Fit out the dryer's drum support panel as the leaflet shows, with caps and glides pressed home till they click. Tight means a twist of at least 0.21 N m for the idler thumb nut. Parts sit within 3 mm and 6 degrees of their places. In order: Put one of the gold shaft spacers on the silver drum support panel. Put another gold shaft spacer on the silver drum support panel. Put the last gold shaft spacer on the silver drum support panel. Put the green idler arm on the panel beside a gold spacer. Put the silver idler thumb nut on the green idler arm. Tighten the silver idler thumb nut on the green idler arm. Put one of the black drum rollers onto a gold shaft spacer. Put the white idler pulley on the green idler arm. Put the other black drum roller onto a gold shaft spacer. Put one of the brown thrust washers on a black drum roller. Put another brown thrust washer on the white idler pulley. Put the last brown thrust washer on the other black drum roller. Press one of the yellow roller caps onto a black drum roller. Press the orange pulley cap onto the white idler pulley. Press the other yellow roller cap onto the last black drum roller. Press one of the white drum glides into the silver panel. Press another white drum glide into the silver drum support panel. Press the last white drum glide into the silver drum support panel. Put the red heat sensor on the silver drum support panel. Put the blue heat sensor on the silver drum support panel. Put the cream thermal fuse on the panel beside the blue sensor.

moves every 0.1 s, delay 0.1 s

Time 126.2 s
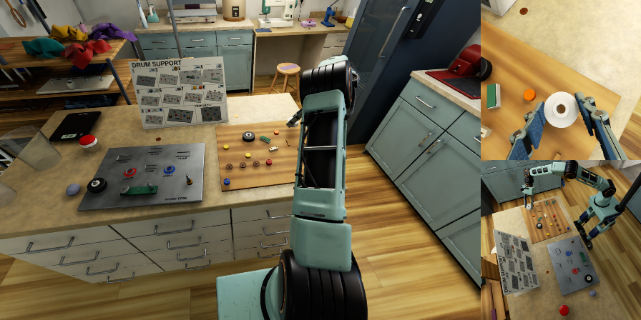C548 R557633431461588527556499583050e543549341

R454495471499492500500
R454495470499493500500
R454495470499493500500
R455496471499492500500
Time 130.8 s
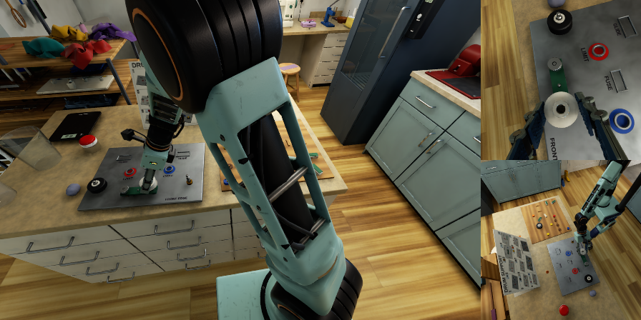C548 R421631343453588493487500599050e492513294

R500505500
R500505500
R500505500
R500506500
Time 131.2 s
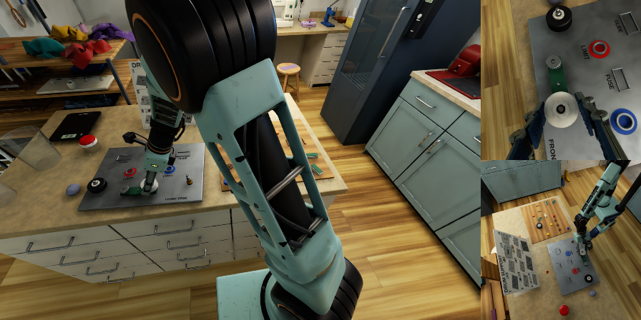C548 R421634343453588494487500599050e491514295

R500506500
R500505500
R500504500
hold
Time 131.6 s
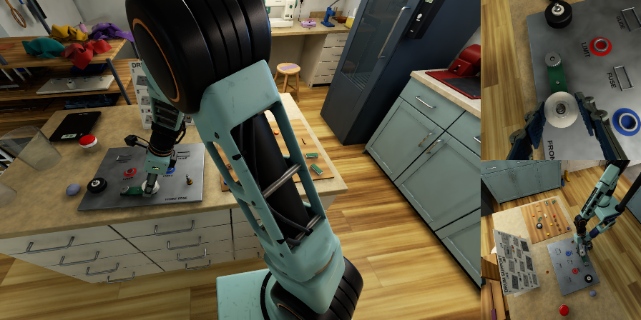C548 R421636343453588493487500599050e491515296

hold
R500500500500500500511
hold
hold
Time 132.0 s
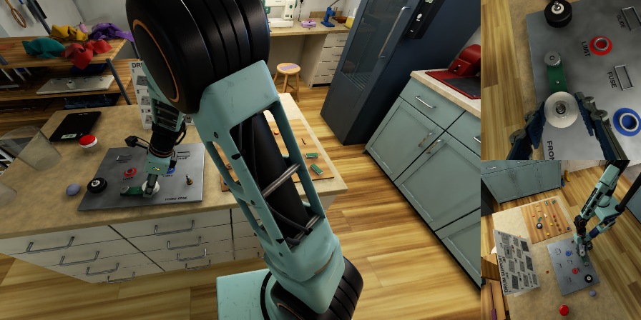C548 R421637343453588493487500599050e490515296

hold
hold
R500494500
R500485500500500500511
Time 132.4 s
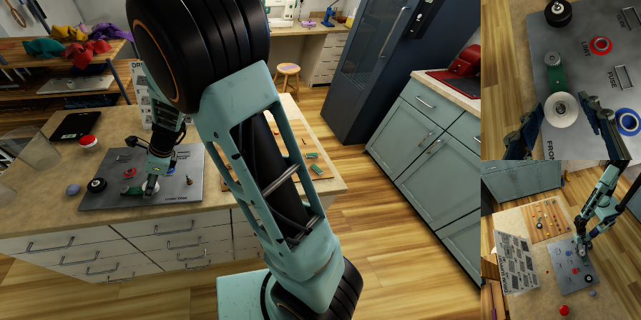C548 R421637343453588493487500599061e490515296

R507477506
R517473514
R527479523
R535490529
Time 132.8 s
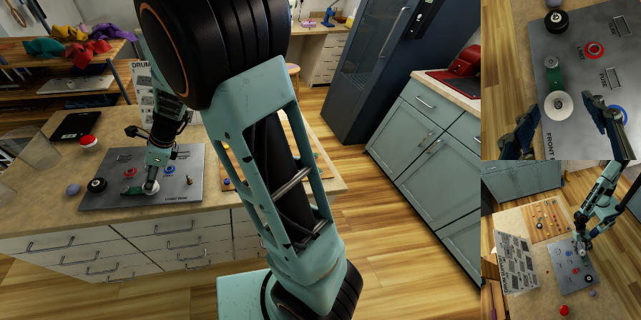C548 R424628346453588494487500599072e495511293

R539498534
R540501535
R540502534
R539502534
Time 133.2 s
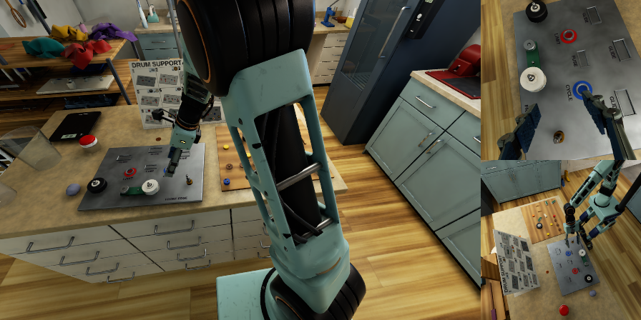C548 R441625360453588494487500599072e500512299

R540502534
R540502533
R540502533
R540502534
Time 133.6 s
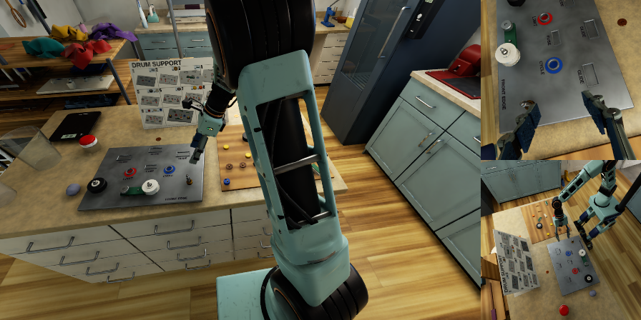C548 R458626375453588493487500599072e504516308

R539502534
R539502534e508516524
R539502534
R539502534
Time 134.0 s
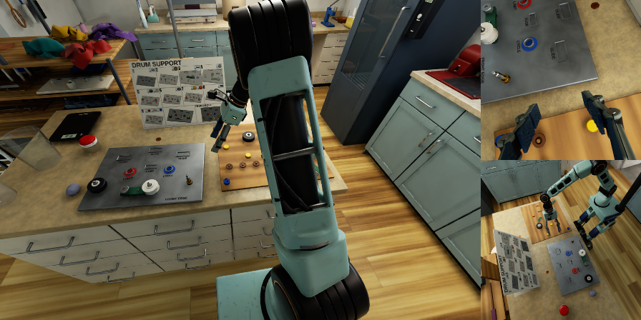C548 R476627391453588493487500599072e508522319

R540502534
R539502533
R537502532
R536503530
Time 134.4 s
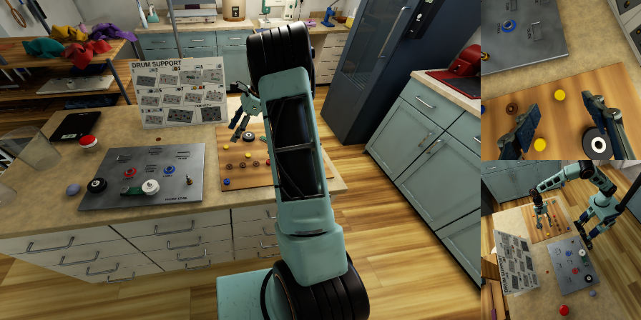C548 R495628407453588493487501599072e517535333

R529506525
R523509519
R514510512
R506509506
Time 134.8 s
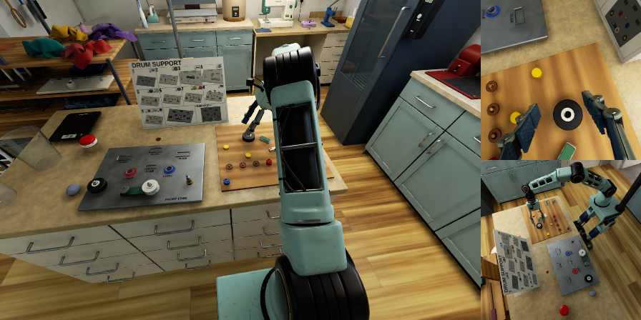C548 R506630417453588493487501599072e523543339

R502506502
hold
hold
hold
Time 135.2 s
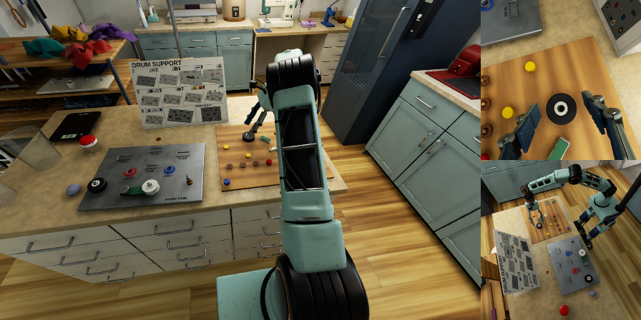C548 R508633418453588494487500599072e524545341

R500504499
R500508498
R500514498
R500517498
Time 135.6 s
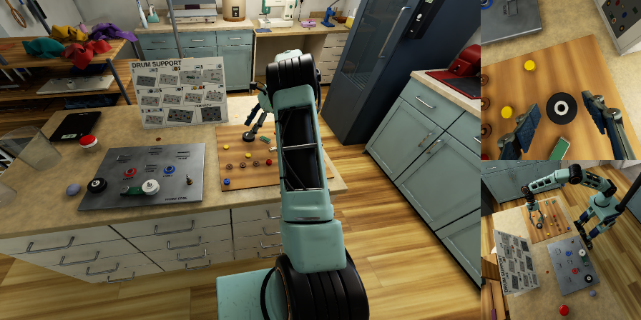C548 R508634418453588494487500599072e524545341

R500516499
R500513499
R501510499
R501506500
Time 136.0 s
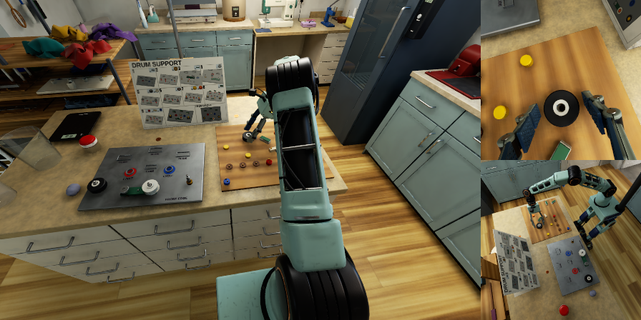C548 R508641417453588494487500599072e524548342

hold
hold
R500500500500499500480
hold
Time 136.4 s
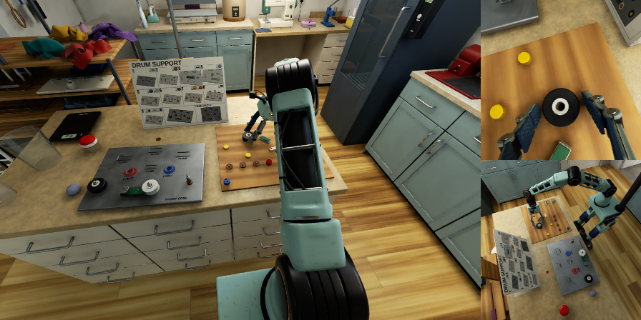C548 R508643417453588494487500599072e524548342

R500500500500500500500
hold
hold
hold
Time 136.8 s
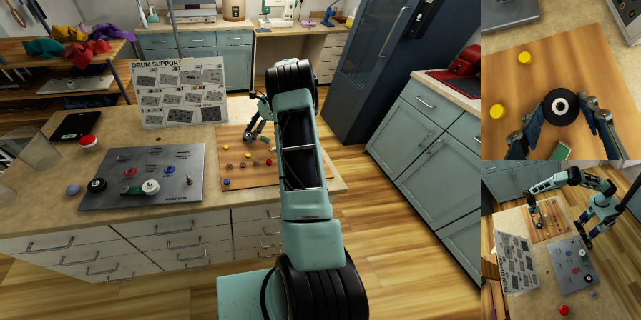C548 R508643417453588494486500599057e524548342

R500500500500500500494
hold
hold
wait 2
R500491500
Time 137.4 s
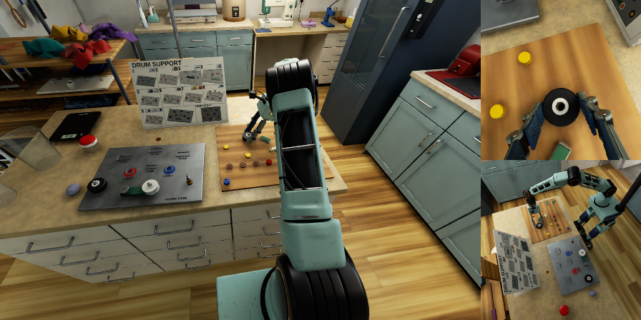C548 R508643417453588494486500599056e524548342

R498482498
R489475487
R477476474e481467478
R469480466
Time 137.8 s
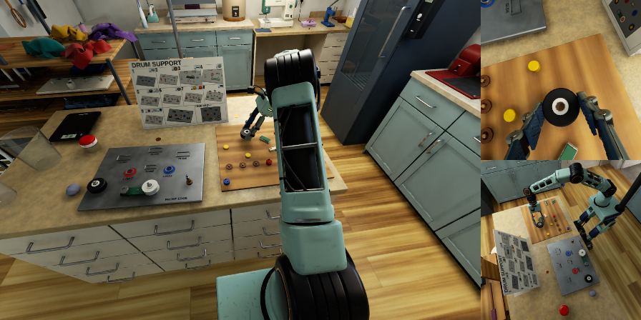C548 R505635413453588494487500599056e522543339

R466487462
R466491461
R464492460
R464493460
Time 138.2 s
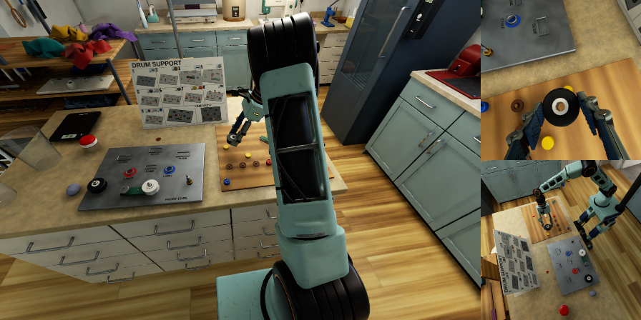C548 R490629397453588494487499599056e514527326

R464493460
R464492461
R464492460
R465492460
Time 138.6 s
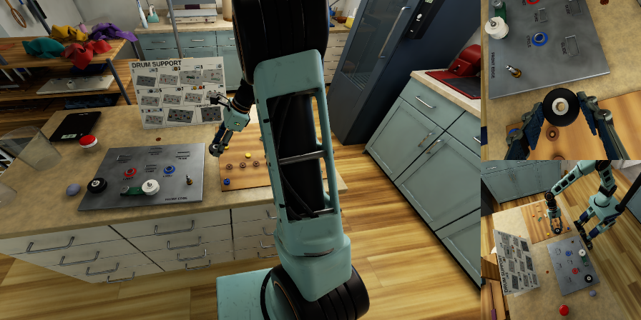C548 R474626379453588494486500599056e509517312

R466492461
R466493463
R469496466
R476500473
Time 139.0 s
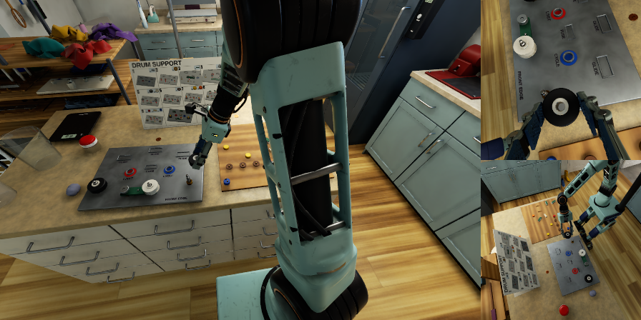C548 R459623362453588494486500599056e507510299

R481503479
R488506486
R495507494
R498505498
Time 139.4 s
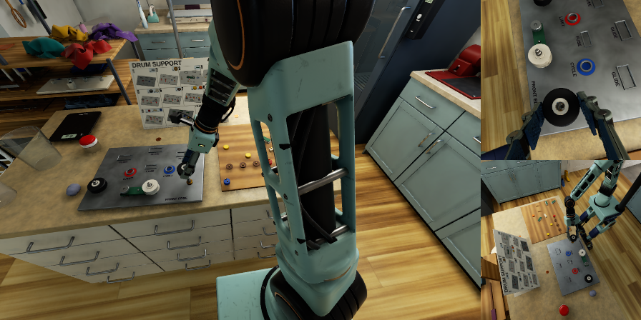C548 R452625354453588493486500599056e507508294

R499502500
hold
hold
R500501500
R500503500
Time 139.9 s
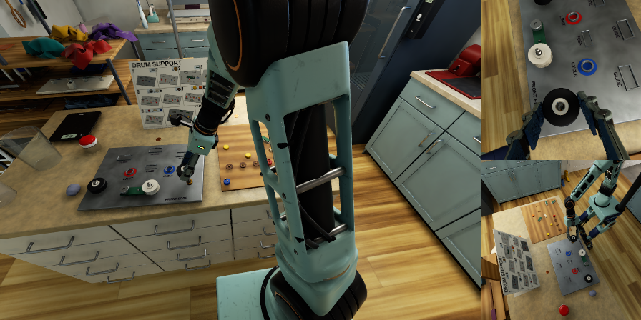C548 R452626354453588493486500599056e506508295

R501505500
R501506500
R500506500
R500505501
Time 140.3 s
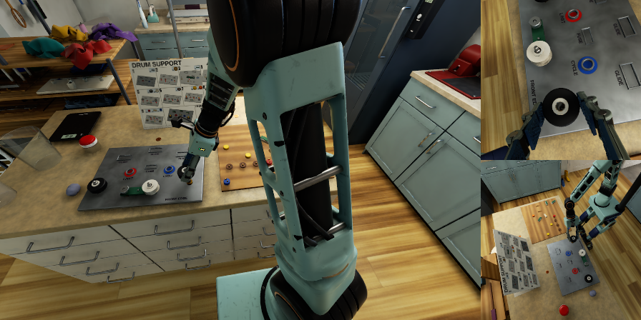C548 R452629354453588493486500599056e505509296

R500505501
R500505500
R500506500
R501505500
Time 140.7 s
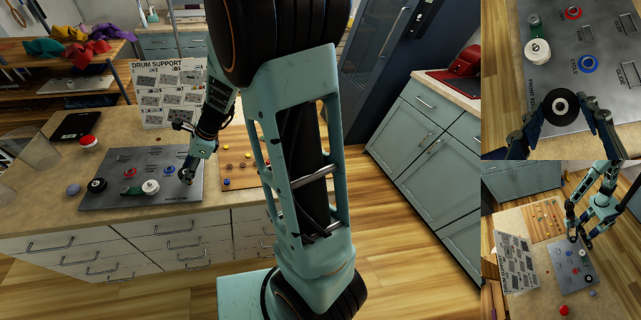C548 R452631354453588493486500599056e505510297

R501505500
R500505500
R500506500
R500506500
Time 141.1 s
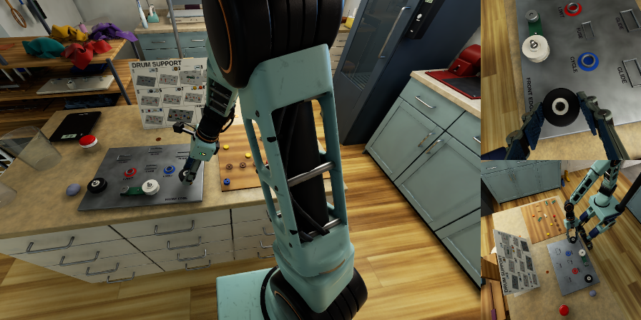C548 R452633354453588493486500599056e504510299

R500505500
R500505500
R500506500
R500506500
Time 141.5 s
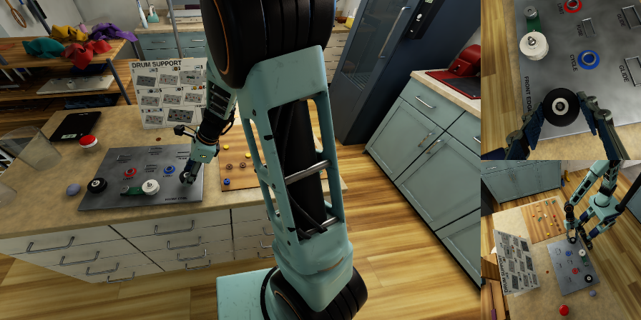C548 R452636354453588493486500599056e503511300

R500505500
R500504500
R500504500
hold
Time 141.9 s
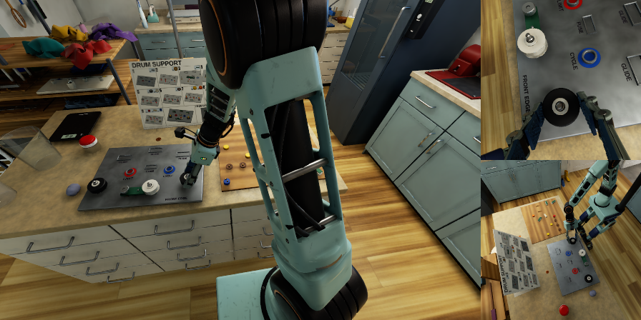C548 R452638354453588493486500599056e503512302

R501501500
hold
R500500500
R500500500500500500511
